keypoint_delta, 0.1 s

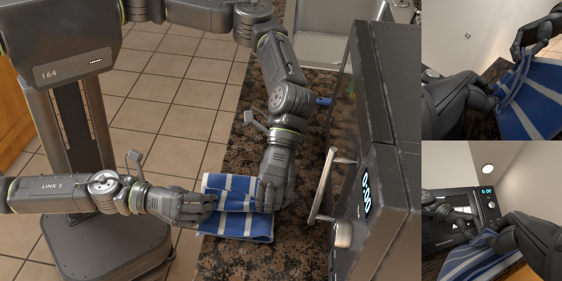R 7 594 494, 93 27 24, 35 -52 -78, 0, tips 13 39 101, 18 50 106, 4 49 106, -11 43 102, -24 44 92. L 112 600 489, -6 98 -20, 28 21 94, 0, tips 15 -37 103, 18 -51 107, 3 -48 106, -11 -40 103, -24 -42 92. Camera 1545, 1 67 74, 100 -2 0

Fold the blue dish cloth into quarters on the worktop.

R502500494500500499500500499t506530479i498476488m500487494r500500500l500500500 L502503496501500500501500500t504466476i497528486m501514493r500499500l500500500
